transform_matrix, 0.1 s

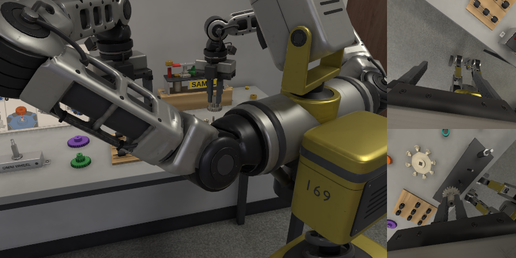R 433 -88 170, 0 -1 -100, -86 -52 0, 16. L 316 251 256, 0 0 -100, 0 -100 0, 110. Base. Camera -297 477 542, 74 -49 -46, -56 -83 0
right matrix: 0.518 -0.855 0.002 0.433 -0.855 -0.518 -0.005 -0.088 0.005 0.001 -1.000 0.170; gripper: 0.016
left matrix: 1.000 0.001 0.000 0.316 0.001 -1.000 0.000 0.251 0.000 0.000 -1.000 0.256; gripper: 0.110
base: 0.000 0.000 0.000

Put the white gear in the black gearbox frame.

right matrix: 0.519 -0.855 0.000 0.426 -0.855 -0.519 -0.001 -0.080 0.001 0.000 -1.000 0.171; gripper: 0.000
